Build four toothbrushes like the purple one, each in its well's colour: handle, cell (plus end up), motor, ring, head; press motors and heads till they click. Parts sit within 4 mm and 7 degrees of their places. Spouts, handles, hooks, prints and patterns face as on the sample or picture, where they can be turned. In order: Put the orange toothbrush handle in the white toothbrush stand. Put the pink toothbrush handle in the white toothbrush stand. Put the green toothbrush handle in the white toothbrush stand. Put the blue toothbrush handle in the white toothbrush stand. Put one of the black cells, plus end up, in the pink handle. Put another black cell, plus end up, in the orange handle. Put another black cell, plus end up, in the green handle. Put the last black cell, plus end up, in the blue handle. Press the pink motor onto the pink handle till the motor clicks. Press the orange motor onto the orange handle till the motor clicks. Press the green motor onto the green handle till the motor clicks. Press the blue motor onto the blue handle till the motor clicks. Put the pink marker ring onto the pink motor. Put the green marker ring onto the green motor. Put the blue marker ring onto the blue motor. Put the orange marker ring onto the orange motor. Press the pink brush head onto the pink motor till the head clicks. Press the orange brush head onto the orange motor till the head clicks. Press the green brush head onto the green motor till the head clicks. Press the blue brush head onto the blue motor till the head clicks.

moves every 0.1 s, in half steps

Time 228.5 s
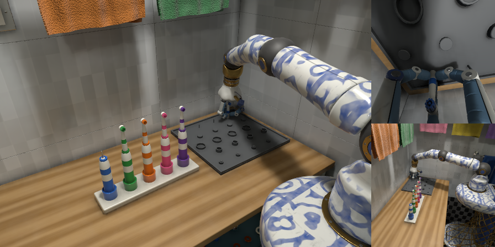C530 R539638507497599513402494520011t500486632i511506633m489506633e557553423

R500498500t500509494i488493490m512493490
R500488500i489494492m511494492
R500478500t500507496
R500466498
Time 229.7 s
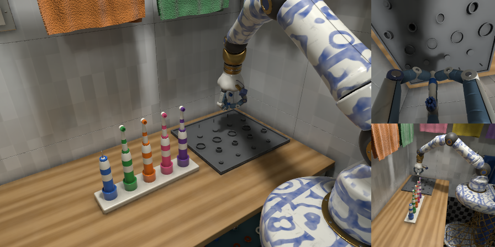C530 R534616481496599513402494520008t500487631i510506632m490505631e549515403

R427466430
R421466437496498499500
R418466439496498499500
R418464441496500499500
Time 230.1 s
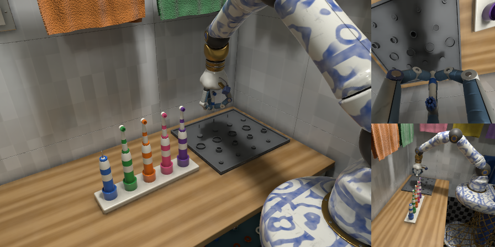C530 R517609466497599510402495519008t500487631i510506632m490505631e543508392

R418464441496500499500
R418466441496500499500e467492459
R418466441496500499500
R418466441496500499500
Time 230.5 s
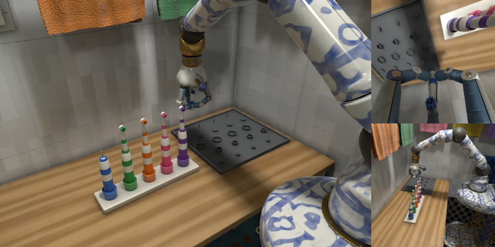C530 R500601453498600508402497519008t500487631i510506632m490505631e536505383

R418464441496498499500
R418464441496498499500
R418466439
R420466439496500501500t500507495i489493491m510494493
